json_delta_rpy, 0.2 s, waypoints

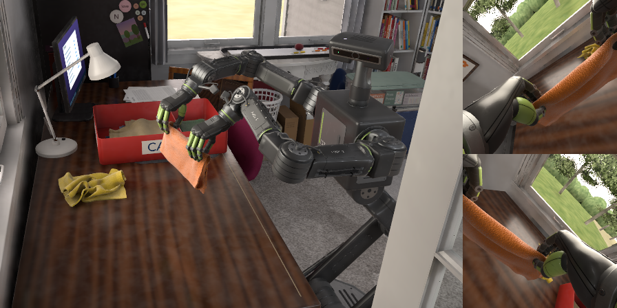R 589 -217 275, 17 6 -98, 93 33 18, 6, tips 18 41 122, 21 62 126, 4 61 125, -13 57 122, -28 58 109. L 537 -19 273, 18 2 -98, -98 -11 -18, 8, tips 15 -39 122, 21 -61 125, 4 -62 124, -13 -58 121, -28 -60 109. Base. Camera 847 1272 956, -27 -85 -45, -96 28 5

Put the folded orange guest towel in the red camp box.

{"right": {"position": {"x": 0.0, "y": 1.7, "z": 0.5}, "grip": 0.00, "thumb": {"thumb_x": -1.0, "thumb_y": 12.0, "thumb_z": -5.0}, "index": {"index_x": -0.6, "index_y": -10.3, "index_z": -3.4}, "middle": {"middle_x": 0.4, "middle_y": -4.3, "middle_z": -1.9}, "ring": {"ring_x": 0.0, "ring_y": -0.3, "ring_z": -0.1}, "little": {"little_x": 0.1, "little_y": 0.0, "little_z": 0.0}}, "left": {"position": {"x": -0.1, "y": 1.7, "z": 0.1}, "grip": 0.00, "thumb": {"thumb_x": 2.6, "thumb_y": -10.4, "thumb_z": -4.0}, "index": {"index_x": -0.4, "index_y": 8.2, "index_z": -2.5}, "middle": {"middle_x": 0.2, "middle_y": 3.5, "middle_z": -1.4}, "ring": {"ring_x": 0.1, "ring_y": 0.6, "ring_z": -0.3}, "little": {"little_x": 0.1, "little_y": 0.0, "little_z": 0.0}}, "base": {"forward": -1.9, "left": -16.7, "turn_left": -0.8}}
